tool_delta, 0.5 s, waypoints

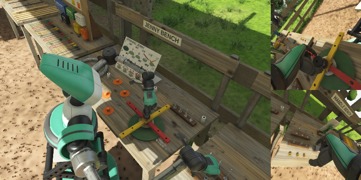R 280 798 376, 0 100 0, 95 0 31, 42, tips 15 7 125, 15 86 125, 6 43 74, -10 41 65, -21 39 59. L 75 919 822, 0 100 0, -10 0 100, 32, tips 19 -14 125, 18 -79 126, 6 -45 63, -10 -43 57, -22 -42 51. Base. Camera 1081, 0 67 74, 100 0 0

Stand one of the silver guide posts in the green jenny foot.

R500499500500500500499t500500500i500500500m500500500r500500500l500500500 L501501498500500395508t497506500i498494500m500501510r500502507l501502507 B500500500
